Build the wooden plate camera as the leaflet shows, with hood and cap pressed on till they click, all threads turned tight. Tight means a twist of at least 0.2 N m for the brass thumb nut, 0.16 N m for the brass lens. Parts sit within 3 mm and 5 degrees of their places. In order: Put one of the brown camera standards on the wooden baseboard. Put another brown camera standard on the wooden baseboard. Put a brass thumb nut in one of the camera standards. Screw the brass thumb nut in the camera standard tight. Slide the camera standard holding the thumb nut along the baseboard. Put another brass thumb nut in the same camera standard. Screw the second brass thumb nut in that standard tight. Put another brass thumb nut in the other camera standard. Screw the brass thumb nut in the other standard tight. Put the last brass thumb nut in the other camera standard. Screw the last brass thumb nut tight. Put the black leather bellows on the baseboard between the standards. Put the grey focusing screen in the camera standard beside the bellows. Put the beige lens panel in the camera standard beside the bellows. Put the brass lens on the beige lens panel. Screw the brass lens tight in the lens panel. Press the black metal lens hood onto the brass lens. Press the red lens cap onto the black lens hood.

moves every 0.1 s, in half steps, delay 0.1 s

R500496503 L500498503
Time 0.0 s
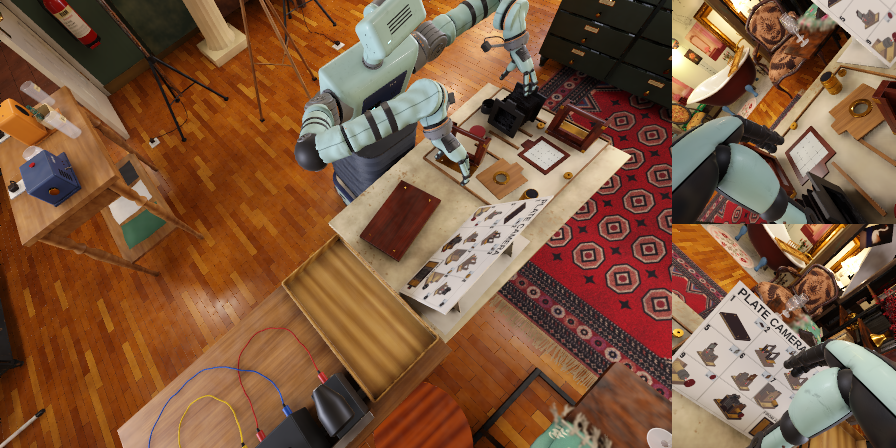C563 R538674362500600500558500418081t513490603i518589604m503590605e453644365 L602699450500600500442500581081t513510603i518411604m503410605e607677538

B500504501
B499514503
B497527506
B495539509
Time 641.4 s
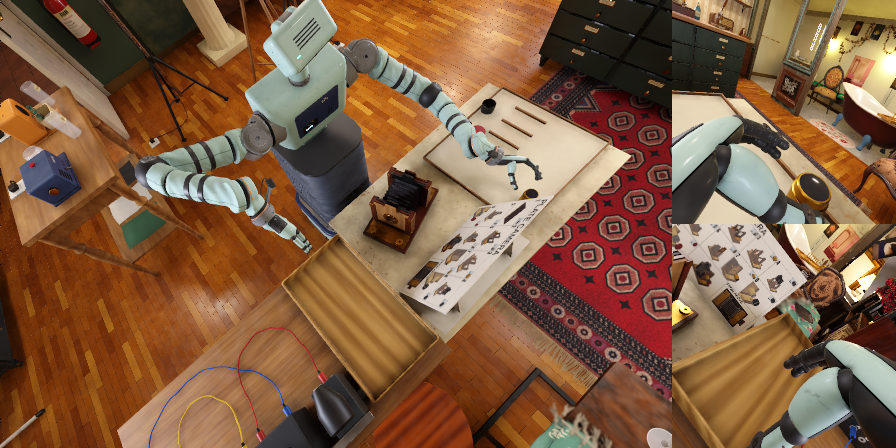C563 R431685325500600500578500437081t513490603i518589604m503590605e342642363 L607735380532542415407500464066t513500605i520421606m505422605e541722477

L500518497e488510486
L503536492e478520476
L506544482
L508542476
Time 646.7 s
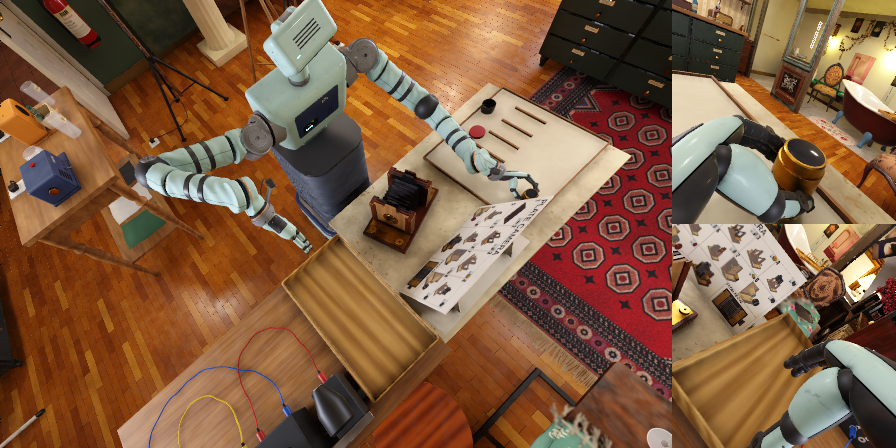C563 R431685325500600500578500437081t513490603i518589604m503590605e342642363 L610747373533542415407500464037t513486604i520437605m505436605e537723465

R500542503 L500444503
R499546502 L499422502
R498538503 L500408503e524472505
R498522503 L499402502e526466502
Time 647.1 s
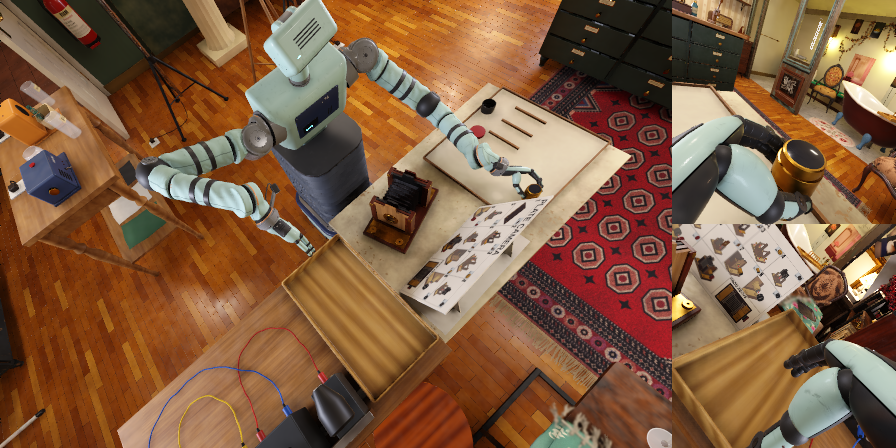C563 R431693325500600500578500437081t513490603i518589604m503590605e342642362 L610737373533542415407500464037t511485604i520437605m505436605e538722467

L499400502
L499398502
L500398500
L499404502e518462486
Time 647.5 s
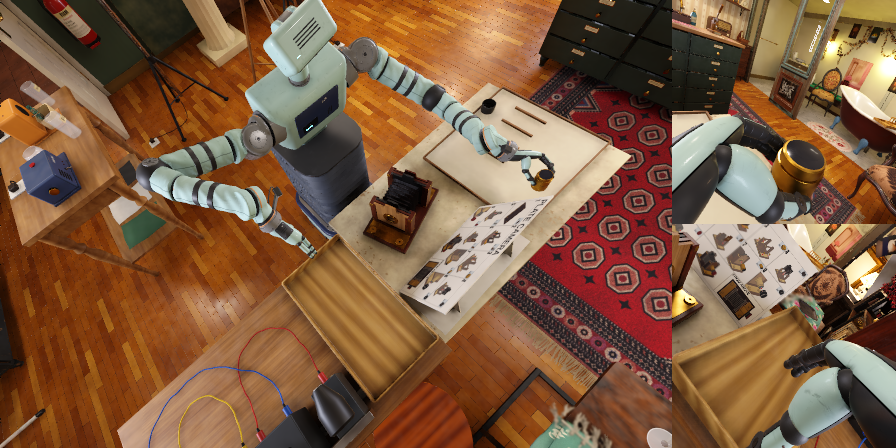C563 R431696325500600500578500437081t513490603i518589604m503590605e342643362 L610719373533542415407500464036t510485604i521437605m505436605e543715467

L499412502e517462488
L499426502
L499444502
L499468502
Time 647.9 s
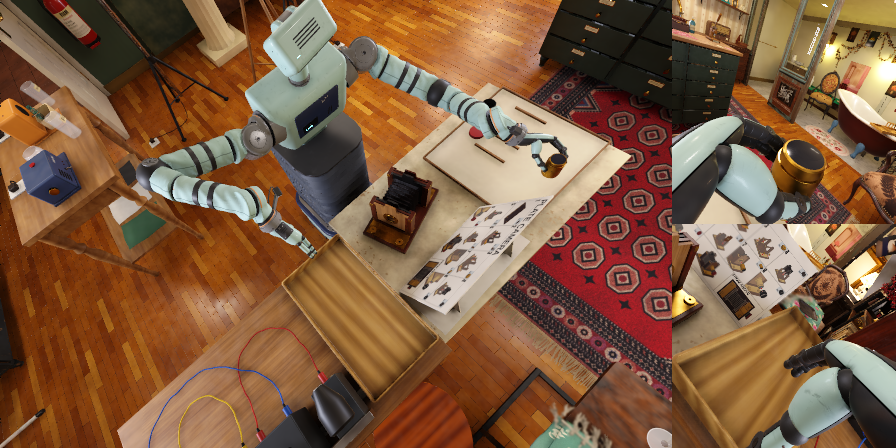C563 R431696325500600500578500437081t513490603i518589604m503590605e342643362 L610698373533542415407500464036t510485604i521437605m505436605e546708464

hold
hold
L499496504
hold
hold
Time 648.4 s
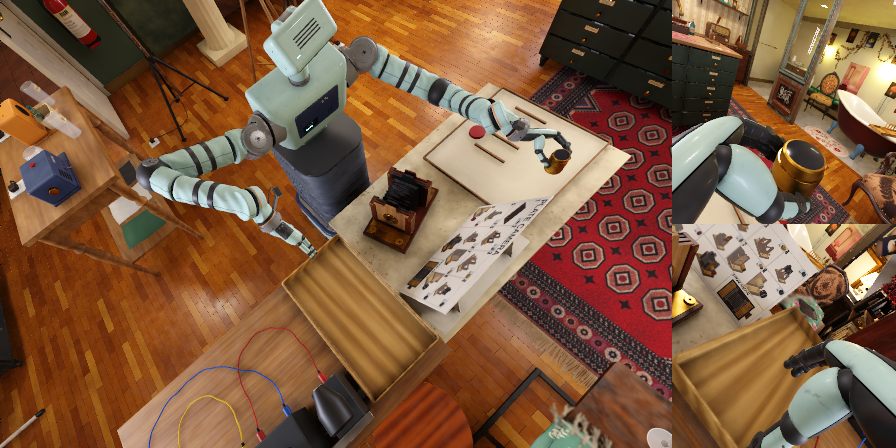C563 R431696325500600500578500437081t513490603i518589604m503590605e342643362 L611694373533542415407500464036t510485604i521437605m505436605e547707464

hold
R496498502
hold
hold
R499496502 L498480503
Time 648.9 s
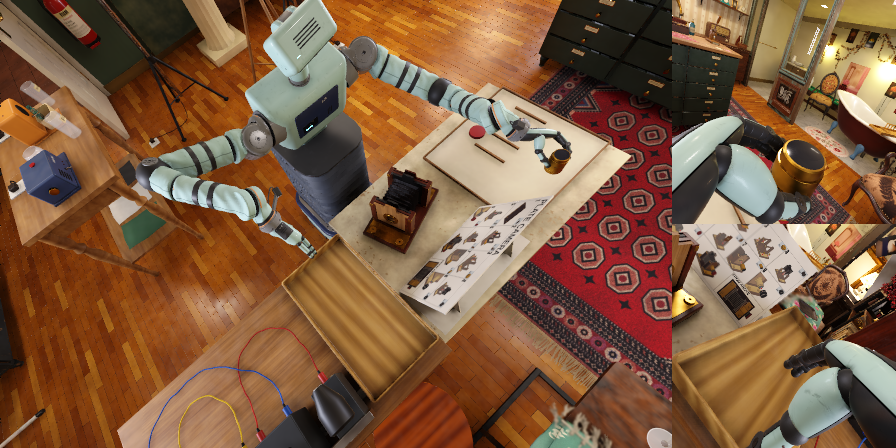C563 R431696325500600500578500437081t513490603i518589604m503590605e342643362 L611694373533542415407500464036t510485604i521437605m505436605e547707464

L499464502
L499460502
L498466503
L498478503
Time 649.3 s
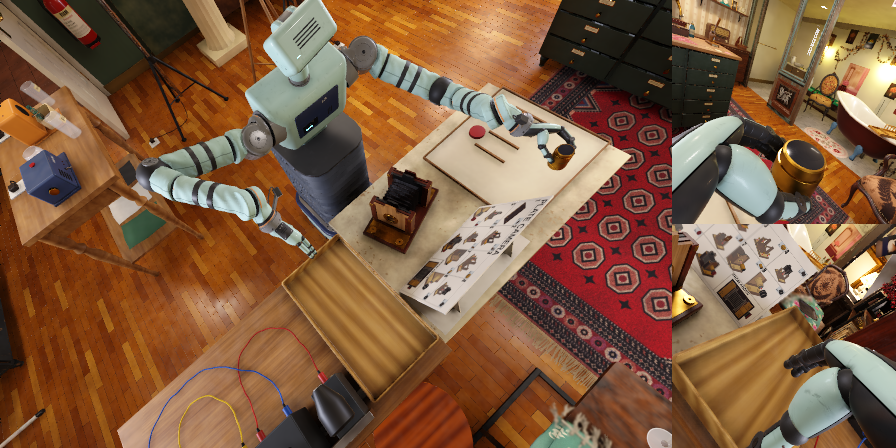C563 R431696324500600500578500437081t513490603i518589604m503590605e342643362 L611688372533542415407500464036t510485604i521437605m505436605e547704462

hold
hold
hold
R498490503 L498486503e494498491
R496474505498500499500e500486497 L496468505e475498474
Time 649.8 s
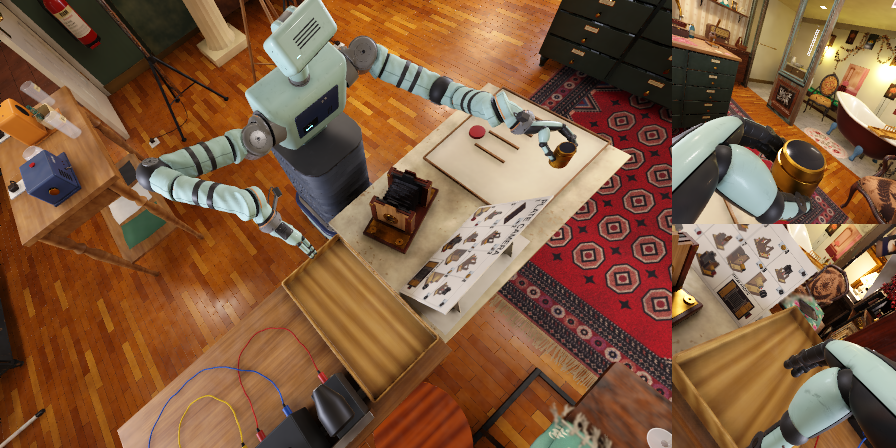C563 R431696324500600500578500437081t513490603i518589604m503590605e342643362 L611687372533542415407500464036t510485604i521437605m505436605e548704462

R496456505e497472498 L495450506498500499500e454488458
R494444505498500499500e496470492 L495442506e446472455
R495446504e495482486 L495446504e450460457
R499456502e497494480 L497458500e455456466
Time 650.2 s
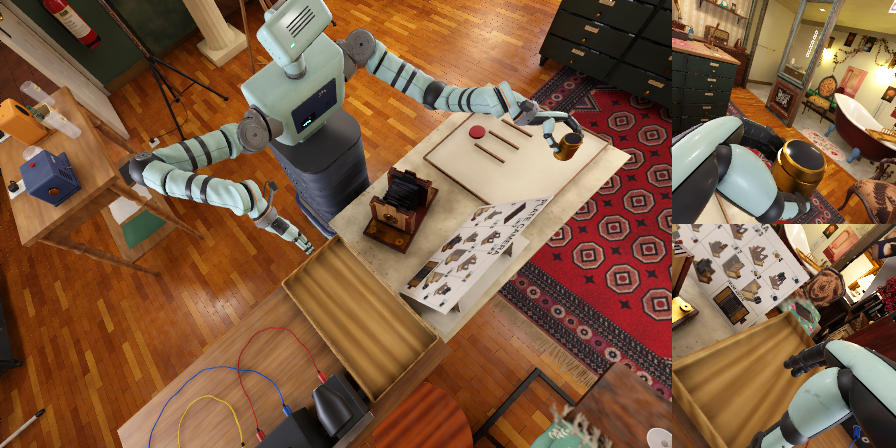C563 R431689325500600499578499437081t513490603i518589604m503590605e341636363 L610679373532541415407500464036t510485604i521437605m505436605e540701455

R500462500e497504478 L501466498e460452470
R498466499e496508479 L501470498e459452472
R500476503500498500500e501508478 L500480500502500501500e459454474
R499492502502500501500e502512484 L500496500e467472478
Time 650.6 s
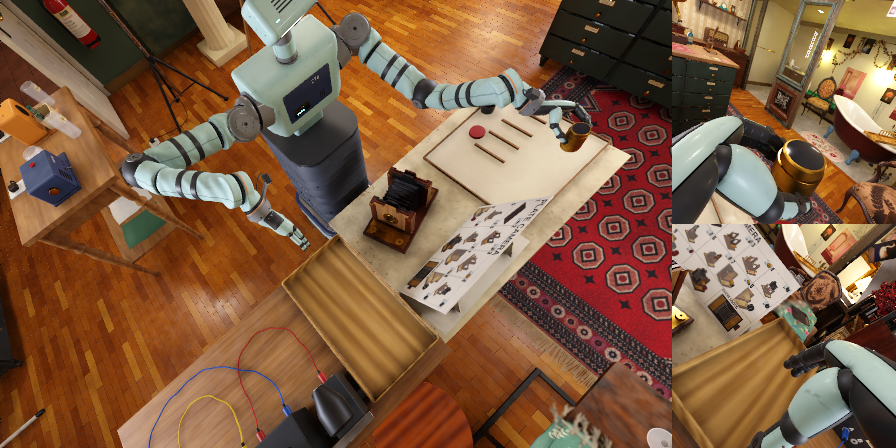C563 R431679325501600499578499437081t513490603i518589604m503590605e340634359 L610669373532542415407500464036t510486604i521437605m505436605e531691448

R499498502 L499504502e484492485
hold
hold
hold
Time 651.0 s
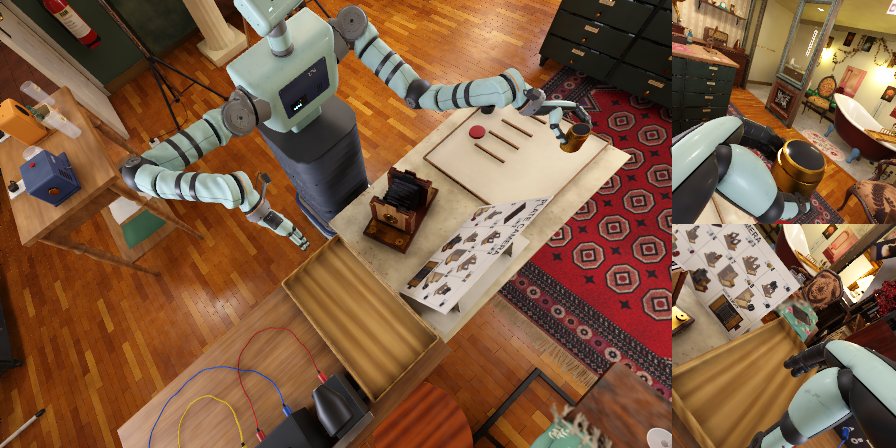C563 R431679324500600500578500437081t513490603i518589604m503590605e340635358 L610670372532543415406500465036t510486604i521437605m505436605e526688445

B500499499
B501491494
B504477486
B506463478
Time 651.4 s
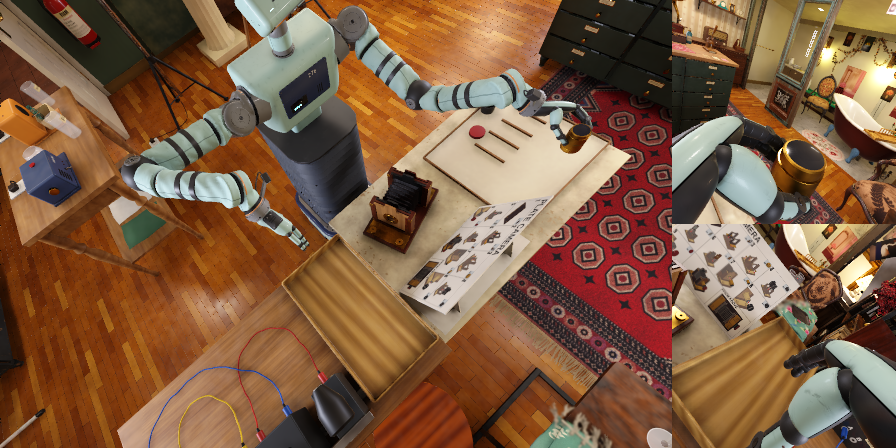C563 R430678324500600500577500437081t513490603i518589604m503590605e338635357 L610669371531542415406499465036t510485604i521437605m505436605e525688443

B507452471
B507445467
B507443466
B507447468
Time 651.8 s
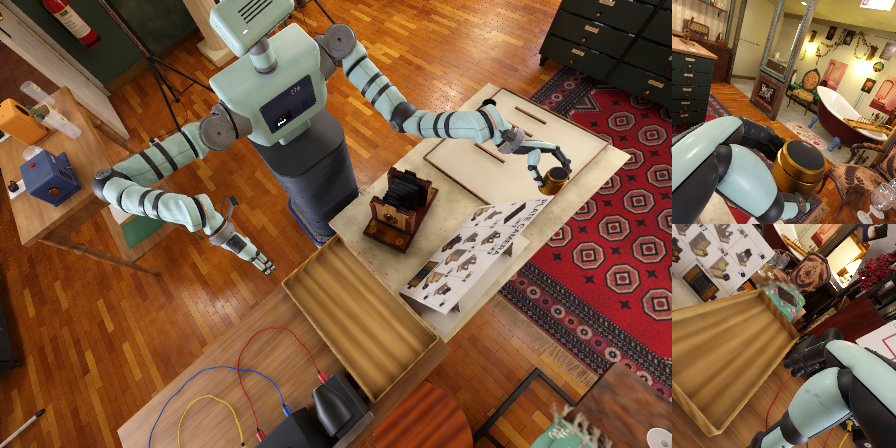C563 R404679307500600500572500430081t513490603i518589604m503590605e316635350 L587670339524543413404500473036t510485604i521437605m505436605e509688419

B506456473
B505468480
L510498510 B503482488
B502490494
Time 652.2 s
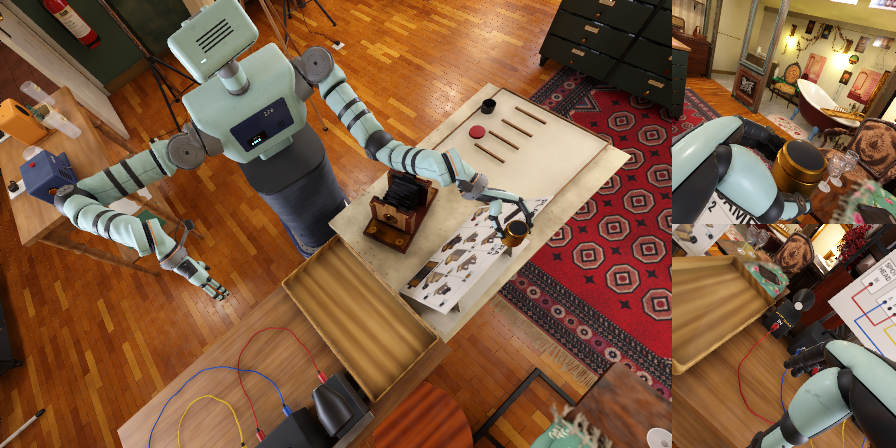C563 R378679295501600500566500425081t513490603i518589604m503590605e294635344 L563669313518543411402500480036t510486604i521437605m505436605e492688398

B504486492
B508474484
B512461476
B515451471
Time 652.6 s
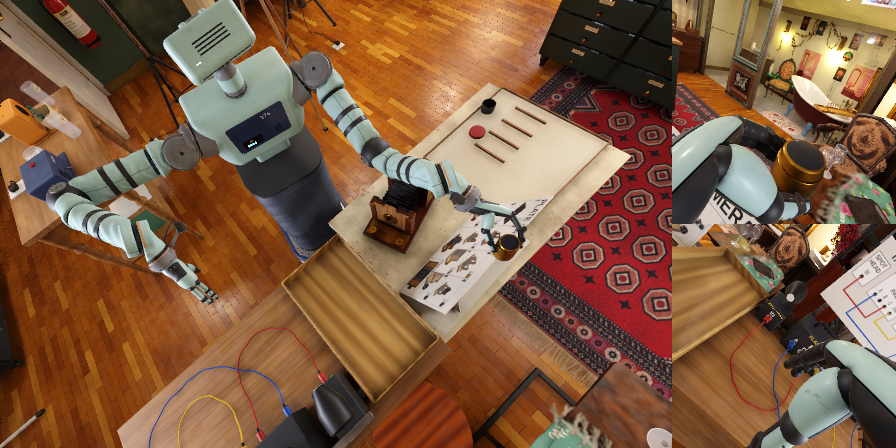C563 R370677292499600499563500423081t513490603i518589604m503590605e285635341 L555669303514542410401499484036t510485604i521437605m505436605e485688389

B517447468
B517447468
B515451471
B512460476
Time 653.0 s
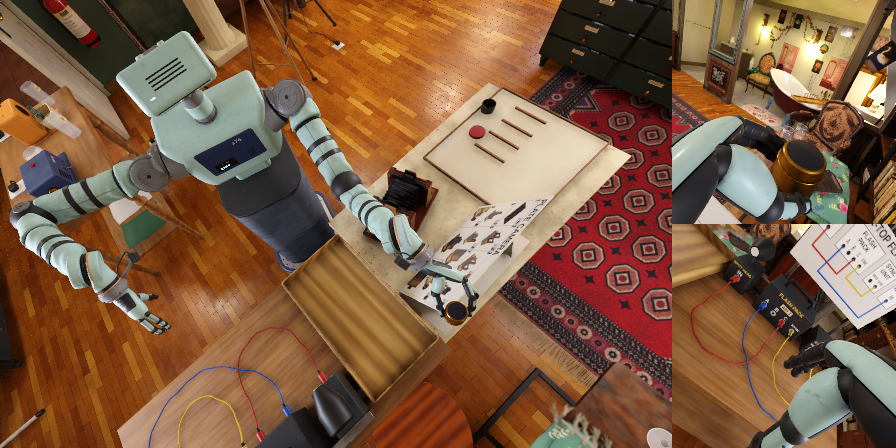C563 R336679274501600501556500417081t513490603i518589604m503590605e261635334 L522669267506543410400500494036t510485604i521437605m505436605e464688363

B509472483
B505486491
hold
hold
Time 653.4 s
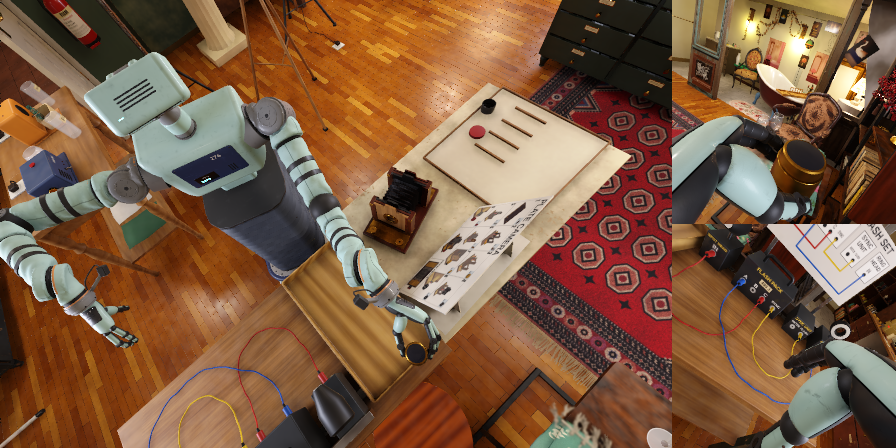C563 R319679268501600500551500414081t513490603i518589604m503590605e247635331 L504669251501543410400500499036t510486604i521437605m505436605e451688349

hold
hold
hold
hold
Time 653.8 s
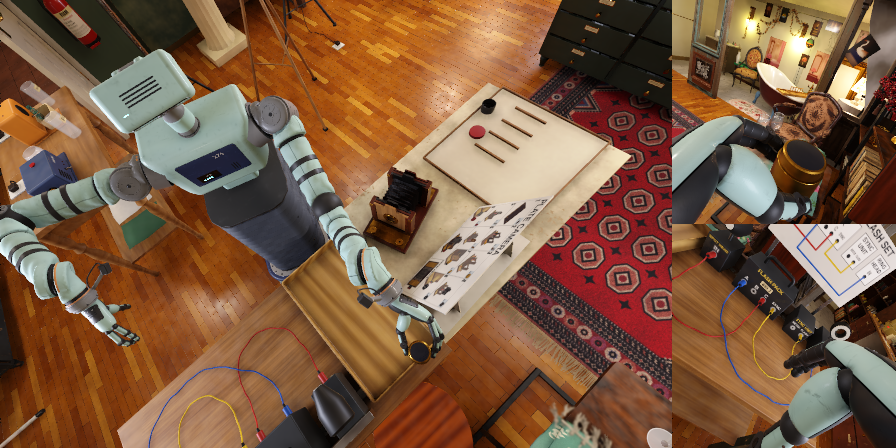C563 R320678269500600500551500414081t513490603i518589604m503590605e247635332 L506669252501542409400500499036t510486604i521437605m505436605e451688349

hold
hold
hold
hold
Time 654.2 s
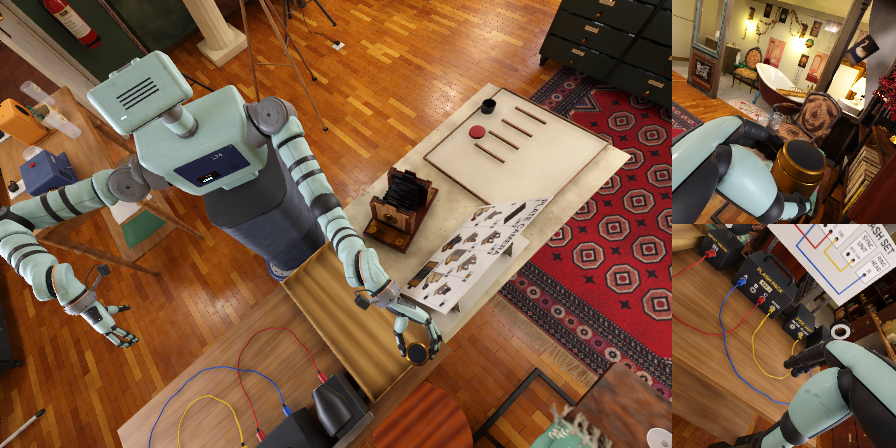C563 R320678269500600500551500414081t513490603i518589604m503590605e247635332 L505669251501542409400500499036t510486604i521437605m505436605e451688349

L499492504
L498482506503500500500
L496468512508502499500e518482499
L494454518512504497500e533474502
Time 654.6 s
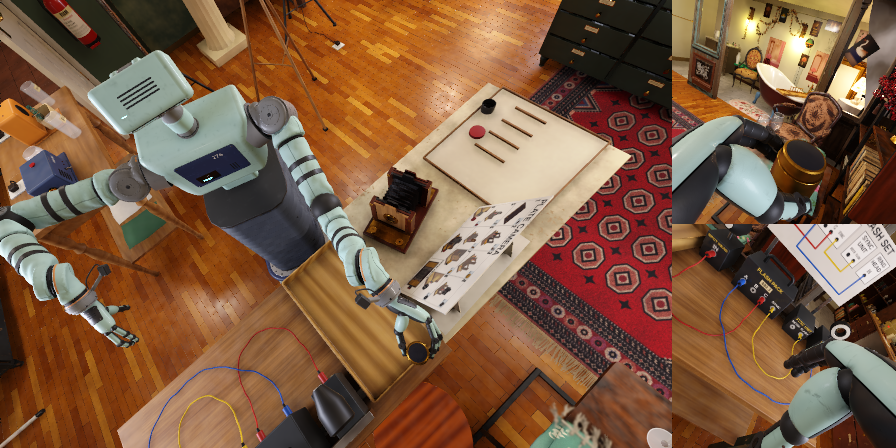C563 R320678269500600500551500414081t513490603i518589604m503590605e247635332 L505668252501543410400500499036t510486604i521437605m505436605e451687348

L488442523518506496500e538462503
L472436527525508496500e542452504
L456444532535512494500e547446508
L442462537544518488500e549444512
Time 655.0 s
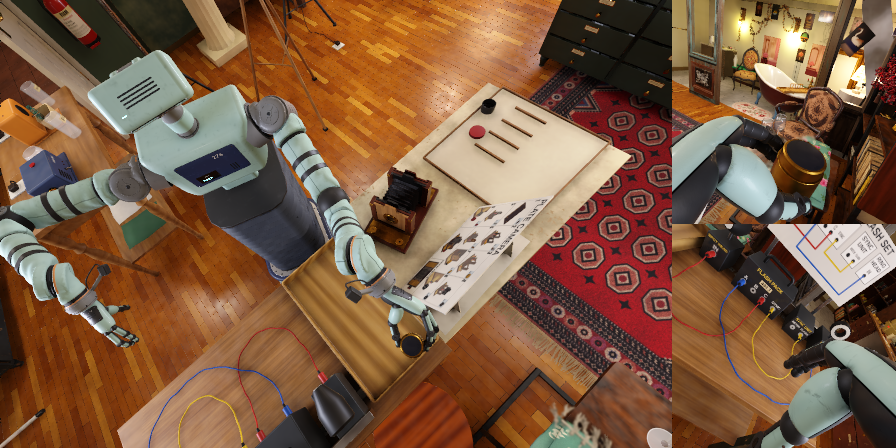C563 R320678269500600500551500414081t513490603i518589604m503590605e247635332 L502659255499553415400502502036t510486604i521437605m505436605e459680349

L430490543555522484500e550446517
L428530553563524480500e549454524
L434570568569524474500e551466536
L448606589574522471500e557476548
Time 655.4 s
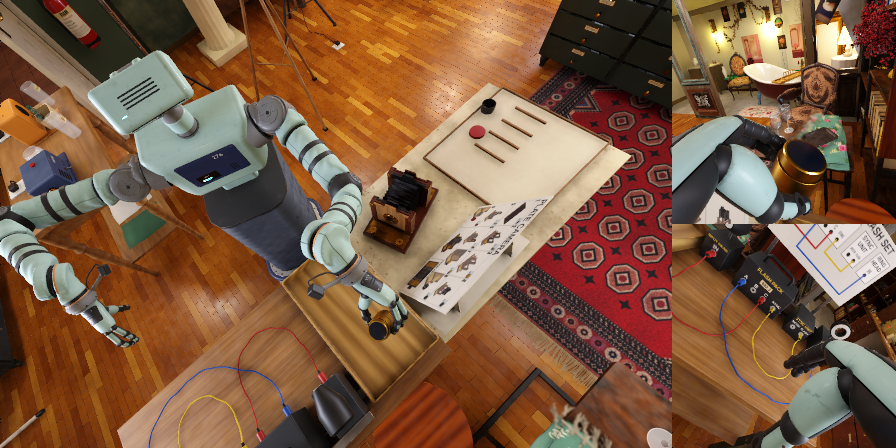C563 R320678269500600500551500414081t513490603i518589604m503590605e247635332 L486658265498583444402510520036t510486604i521437605m505436605e470670354

L469632612574518468500e562484561
L494644635571514468500e562486574
L513642660564508471500e561484588
L524626671554504475500e555482594
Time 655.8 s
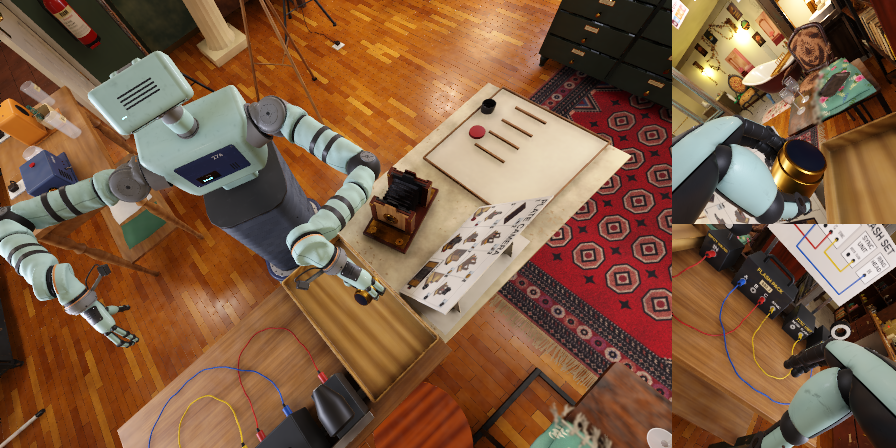C563 R320678269500600500551500414081t513490603i518589604m503590605e247635332 L479686290517598493410518540036t510486604i521437605m506436605e483667368

L530602667543500482500e544480591
L529576654534498485500e535478584
L524552631526498489500e523480570
L517534600519496494500e516484555
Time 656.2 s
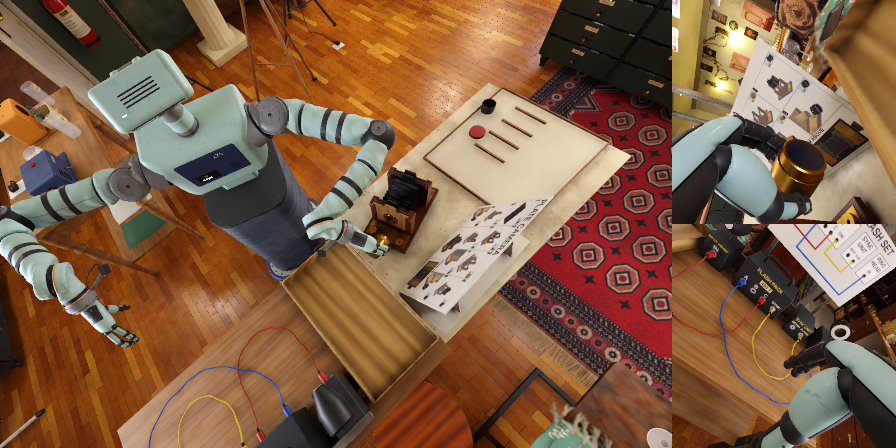C563 R320678269500600500551500414081t513490603i518589604m503590605e247635332 L486709327533592523414519547036t510486604i521437605m506436605e493662389

L511518566512496497500e509490534
L503508532e503496512
hold
L500496503
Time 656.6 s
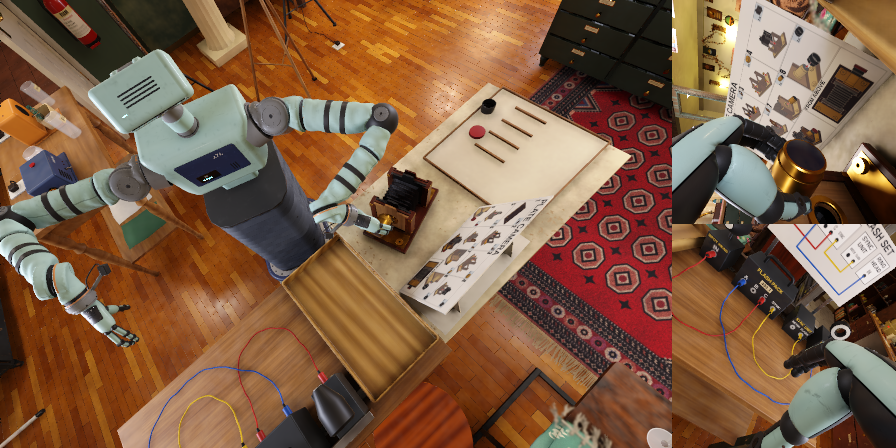C563 R320678269500600500551500414081t513490603i518589604m503590605e247635331 L488715342535588531414518548036t510486604i521437605m506436605e495660398

hold
hold
L499518502
L499542502
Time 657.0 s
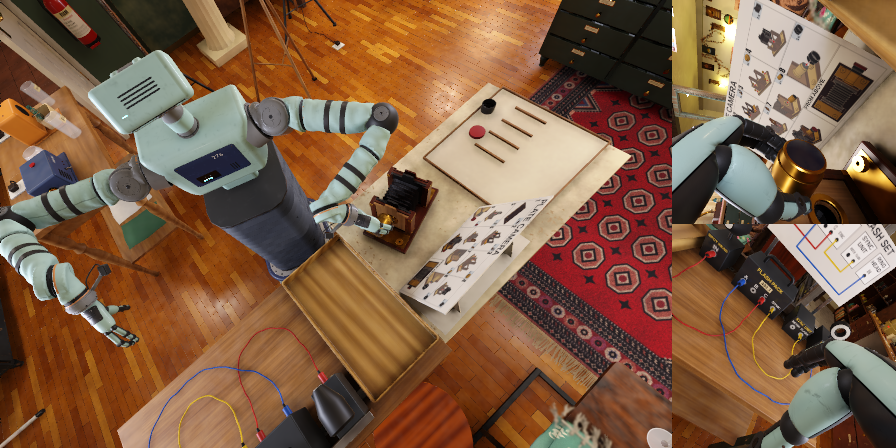C563 R320678269500600500551500414081t513490603i518589604m503590605e247635331 L488715342535588532414517547036t510486604i521437605m506436605e495660398

L497556500
L497558500
L498552503
L498538503500502500500
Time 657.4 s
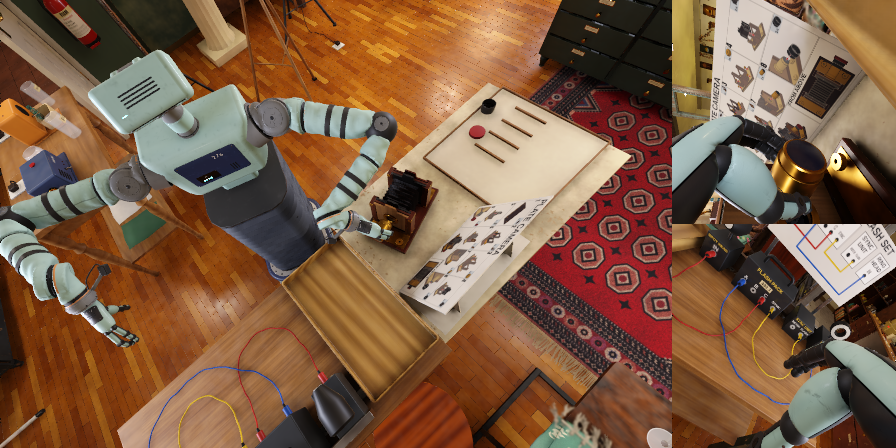C563 R320678269500600500551500414081t513490603i518589604m503590605e247635331 L488725342535588532413517547036t510486604i521437605m506436605e494667396

L498518503
hold
L499496502
hold
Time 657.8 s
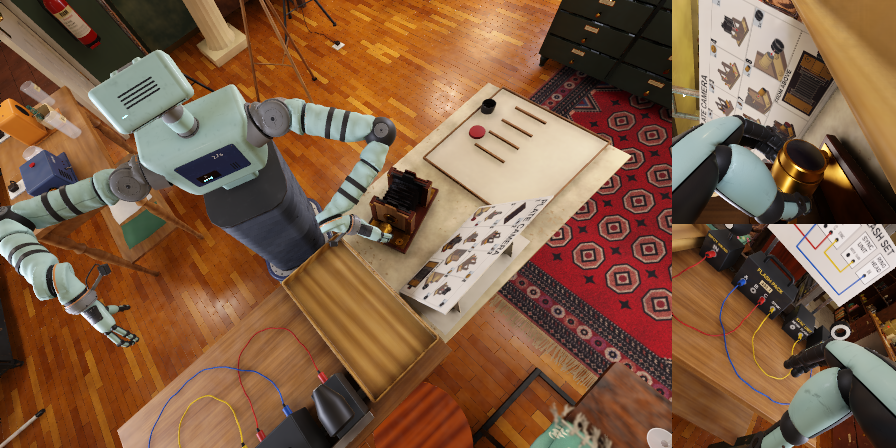C563 R320678269500600500551500414081t513490603i518589604m503590605e247635331 L488732342535588532414517548036t510486604i521437605m506436605e494671396

hold
hold
L499496502
L497496500
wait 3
L502496504498498499500
L504496508
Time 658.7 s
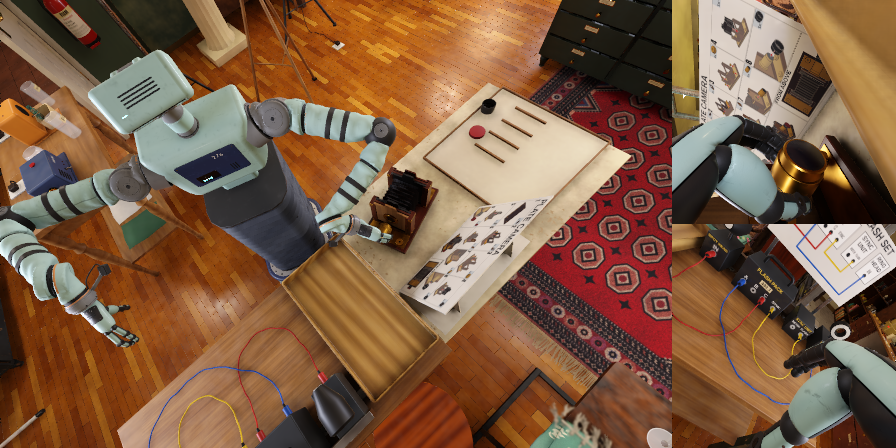C563 R320678269500600500551500414081t513490603i518589604m503590605e247635331 L488732342535588532414517548036t510486604i521437605m506436605e494671396

L506494509500496500500
L506494509500496500500
L504494511500496500500
L506496512500496500500
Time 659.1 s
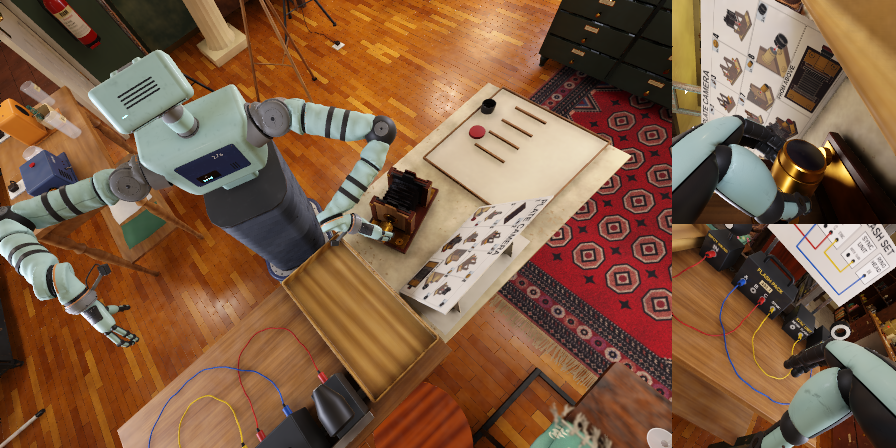C563 R320678269500600500551500414081t513490603i518589604m503590605e247635331 L489732343535588533413518546036t510486604i521437605m506436605e494670397

L506496512498496499500
L506494512
L506494509500498500500
L504496508
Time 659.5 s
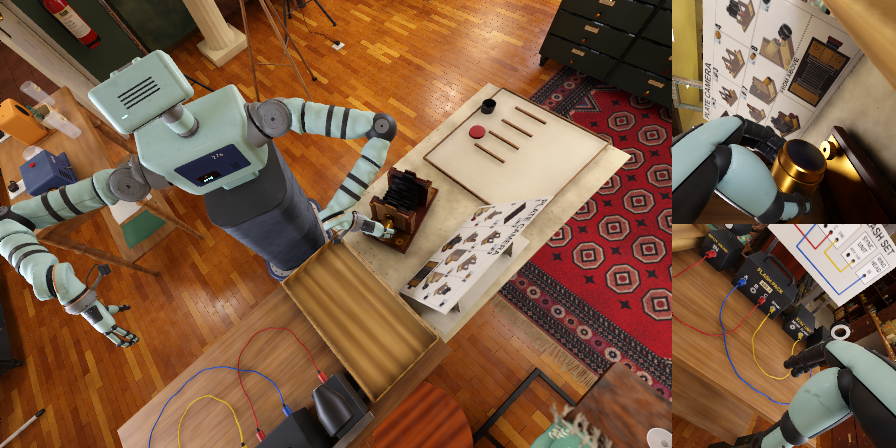C563 R320678269500600500551500414081t513490603i518589604m503590605e247635331 L490732346534588533412518543036t510486604i521437605m506436605e494669399

L504496508
L503496510
L503496510
L504496508
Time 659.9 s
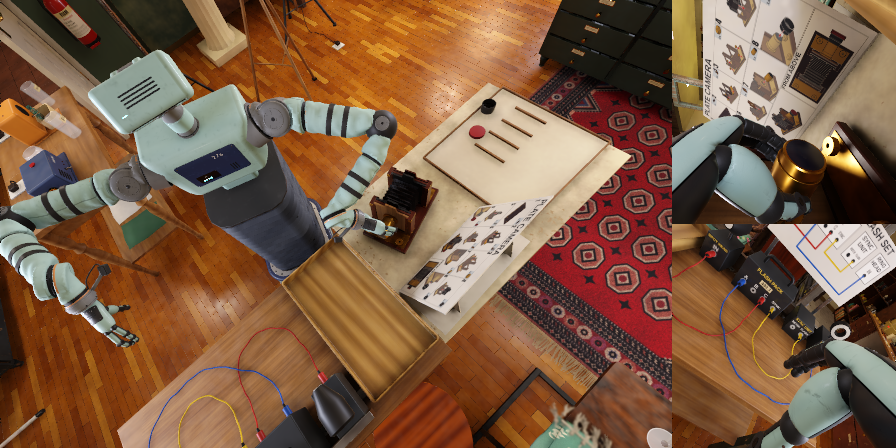C563 R320678269500600500551500414081t513490603i518589604m503590605e247635331 L491732347534588533411518543036t510486604i521437605m506436605e495669400

hold
L499496502
hold
hold
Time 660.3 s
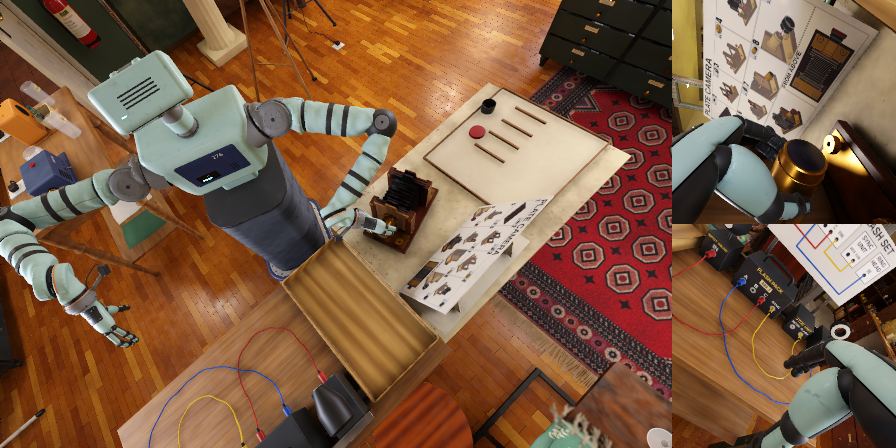C563 R320678269500600500551500414081t513490603i518589604m503590605e247635331 L491732348534588533412518543036t510486604i521438605m506436605e495668401

hold
hold
hold
L502496501507500510500
L504496501513500522500
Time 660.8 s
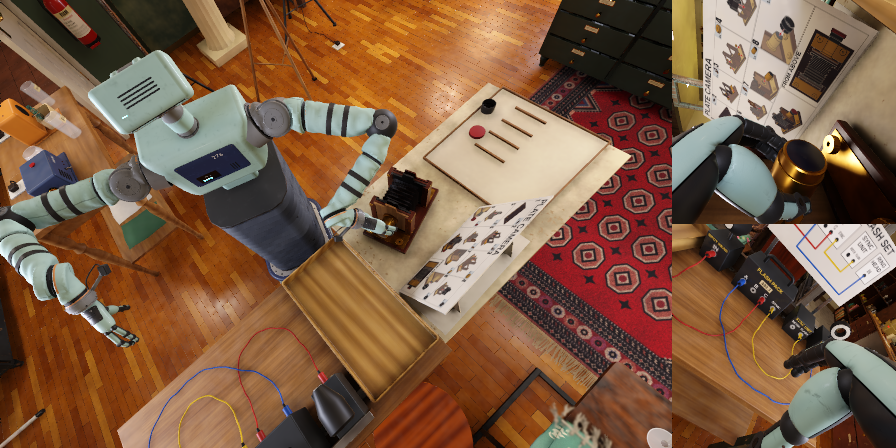C563 R320678269500600500551500414081t513490603i518589604m503590605e247635331 L491732348533588534411517543036t510486604i521438605m506436605e495669401

L506496499519498532500
L507498498522498537500
L507498498524500541500
L506498499523500542500
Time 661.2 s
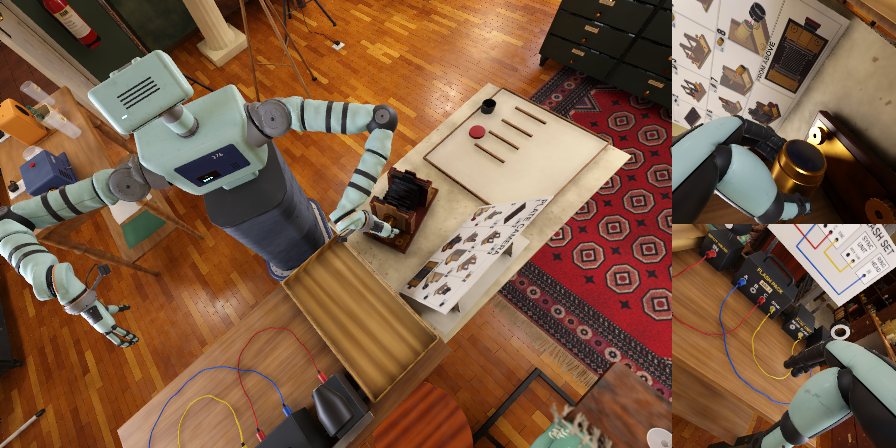C563 R320678269500600500551500414081t513490603i518589604m503590605e247635331 L492732348511587547411488543036t510486604i521438605m506436605e495665402

L506498499523500542500
L506500499526500542500
L507500498524500541500
L506500499524498541500
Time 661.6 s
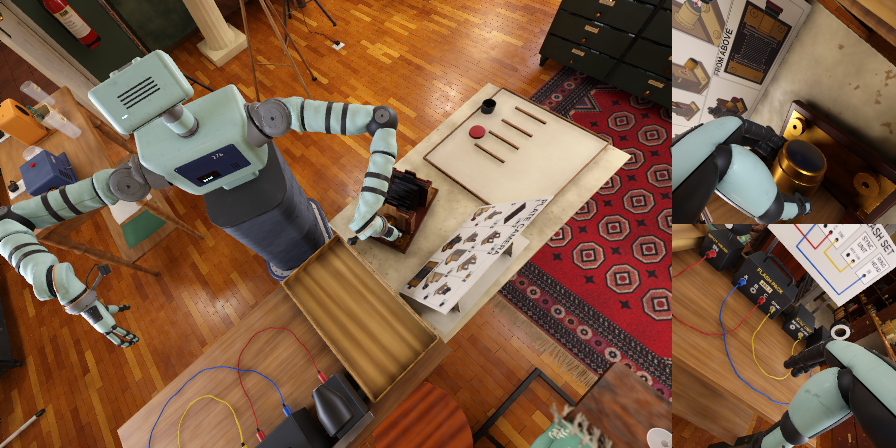C563 R320678269500600500551500414081t513490603i518589604m503590605e247635331 L492732347485576563420453538036t510486604i521438605m506436605e495664400

L506502499524498541500
L504502498524500541500
L503504500524500541500
L503504500524500541500
